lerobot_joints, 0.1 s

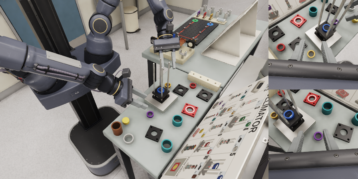R joints -2 49 28 115 37 -19 101, 484 76 85, 49 56 -67, 75 -66 0, 45. L joints 52 17 23 123 58 29 52, 444 270 120, 58 -49 -65, -64 -76 0, 38. Torso joints 584. Base. Camera 834 -220 630, -56 41 -72, 67 74 -9
{"right_j1.pos": -2.1, "right_j2.pos": 48.7, "right_j3.pos": 28.0, "right_j4.pos": 115.2, "right_j5.pos": 37.4, "right_j6.pos": -19.3, "right_j7.pos": 100.8, "right_grip.pos": 41, "left_j1.pos": 51.6, "left_j2.pos": 17.1, "left_j3.pos": 22.6, "left_j4.pos": 123.1, "left_j5.pos": 58.4, "left_j6.pos": 28.8, "left_j7.pos": 52.3, "left_grip.pos": 34, "t1.pos": 584.3, "forward.pos": 0.0, "left.pos": 0.0, "turn_left.pos": 0.0}

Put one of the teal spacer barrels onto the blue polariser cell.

{"right_j1.pos": -5.7, "right_j2.pos": 49.6, "right_j3.pos": 20.0, "right_j4.pos": 105.9, "right_j5.pos": 41.6, "right_j6.pos": -9.1, "right_j7.pos": 96.5, "right_grip.pos": 45, "left_j1.pos": 51.6, "left_j2.pos": 17.1, "left_j3.pos": 22.6, "left_j4.pos": 123.2, "left_j5.pos": 58.4, "left_j6.pos": 28.8, "left_j7.pos": 52.3, "left_grip.pos": 34, "t1.pos": 584.3, "forward.pos": -0.1, "left.pos": 0.1, "turn_left.pos": 0.0}
